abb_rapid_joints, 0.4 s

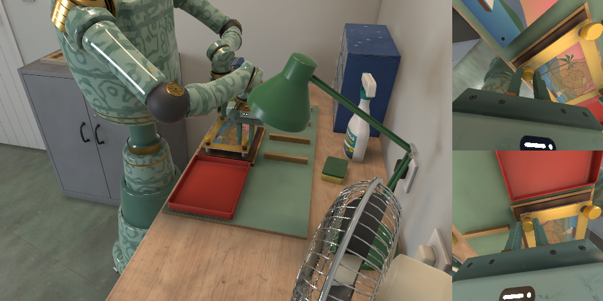R joints 58 24 -81 95 93 -105 -169, 401 -80 966, -2 0 -100, -100 -3 2, 24. L joints 48 31 -84 121 87 -115 165, 278 92 967, 0 0 -100, 65 -76 0, 23. Torso joints 486. Base. Camera 584 -968 1534, -22 80 -56, 97 26 -1
T_ROB_R: MoveAbsJ [58.0,23.8,-81.3,94.8,93.2,-105.4,-168.8], vmax, fine, tool0;
T_ROB_R: g_MoveTo 23.6;
T_ROB_L: MoveAbsJ [48.2,31.4,-83.8,121.4,87.3,-114.9,164.9], vmax, fine, tool0;
T_ROB_L: g_MoveTo 23.4;
Set_torso [485.7];
Set_base [0.0,0.0,0.0];

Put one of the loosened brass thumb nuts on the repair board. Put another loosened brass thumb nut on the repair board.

T_ROB_R: MoveAbsJ [58.4,24.0,-81.3,95.5,93.6,-105.8,-167.9], vmax, fine, tool0;
T_ROB_R: g_MoveTo 12.5;
T_ROB_L: MoveAbsJ [48.8,31.5,-83.8,122.0,88.2,-115.2,165.2], vmax, fine, tool0;
T_ROB_L: g_MoveTo 13.4;
Set_base [0.0,0.1,0.0];
